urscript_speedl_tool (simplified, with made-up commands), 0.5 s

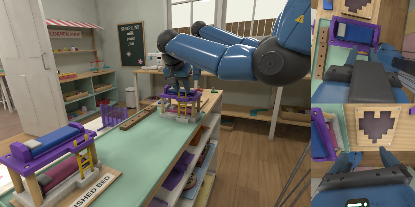R 207 158 893, -1 100 0, 33 0 94, 94. L 103 175 698, 27 83 49, 87 0 -49, 36. Camera 329, -1 32 95, 100 5 0

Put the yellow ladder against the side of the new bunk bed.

right: speedl(in_tool([0.000, 0.000, 0.000, 0.00, 0.00, 0.00]), a=5)
right: rq_move(0)
left: speedl(in_tool([-0.019, 0.000, 0.028, 0.00, 0.00, 0.00]), a=5)
left: rq_move(181)
